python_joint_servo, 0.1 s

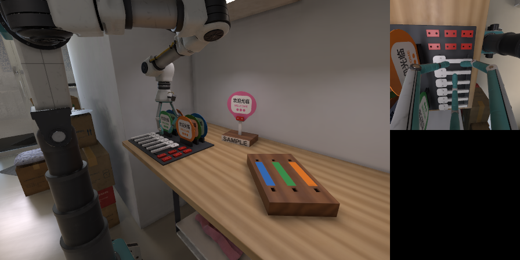R joints 93 21 -111 119 88 -70 -52, 417 28 933, -9 0 -100, -85 51 8, 33, tips 0 -23 199, 20 11 199, -20 11 199. Torso joints 452. Base. Camera -16 -716 1209, 61 73 -31, 75 -66 -4
arm.servo_j([1.630, 0.370, -1.944, 2.076, 1.532, -1.225, -0.914])
arm.gripper.move(0.033)
arm.move_thumb(0.000, -0.023, 0.199)
arm.move_index(0.020, 0.011, 0.199)
arm.move_middle(-0.020, 0.011, 0.199)
torso.move(0.452)
base.move(0.000, 0.000, 0.000)

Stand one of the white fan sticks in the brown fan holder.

arm.servo_j([1.562, 0.357, -2.000, 2.031, 1.445, -1.177, -0.916])
arm.move_index(0.020, 0.012, 0.199)
